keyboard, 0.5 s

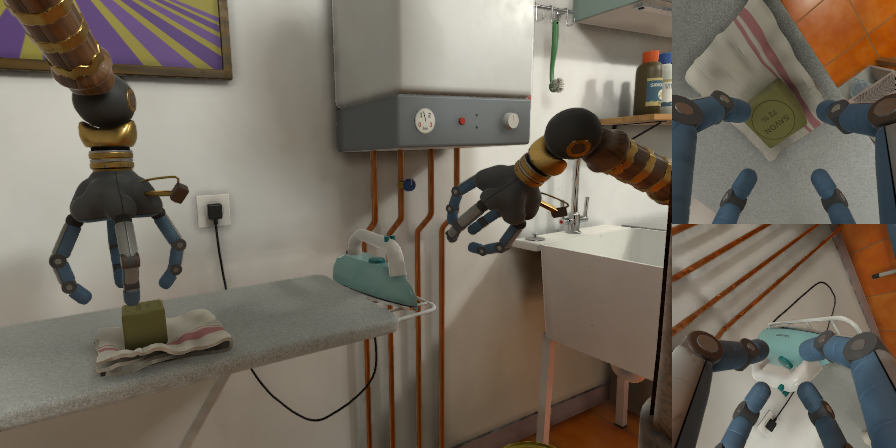R 264 161 871, -42 66 62, -78 9 -62, 50, tips 0 -35 179, 35 0 179, 0 35 179, -35 0 178. L -339 184 644, 0 100 -1, 55 0 -83, 94, tips 0 57 179, 58 0 179, 0 -57 178, -57 0 179. Camera 1181, -1 15 99, 100 4 0

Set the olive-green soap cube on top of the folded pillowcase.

L> d16 w8 e6
